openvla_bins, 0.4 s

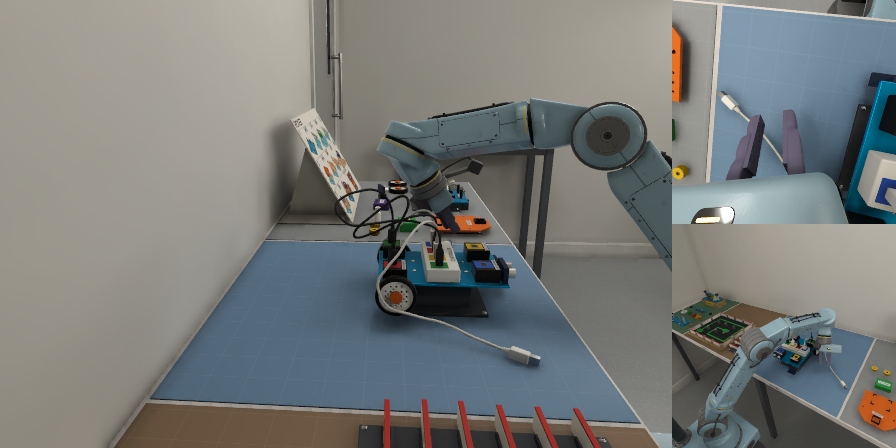R 228 4 1002, 54 76 37, 25 27 -93, 23. Base. Camera 376, -1 -96 -29

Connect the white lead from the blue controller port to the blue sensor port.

122 129 170 137 55 90 81 128 128 128
